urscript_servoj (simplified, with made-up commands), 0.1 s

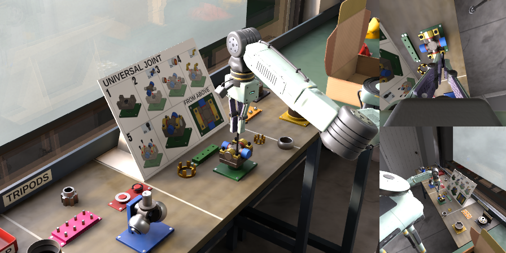R joints -74 108 65 111 -117 -106 88, 615 95 167, 0 0 -100, -73 68 0, 4. Torso joints 619. Base. Camera 498 1368 876, 17 -86 -49, -98 -20 0
servoj([-1.2881, 1.8804, 1.1297, 1.9447, -2.0339, -1.8415, 1.5301])
rq_move(247)
set_torso([0.619])
set_base([0.000, 0.000, 0.0000])

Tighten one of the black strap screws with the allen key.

servoj([-1.2928, 1.8745, 1.1249, 1.9478, -2.0319, -1.8461, 2.0109])
rq_move(255)
set_base([0.000, 0.000, -0.0001])
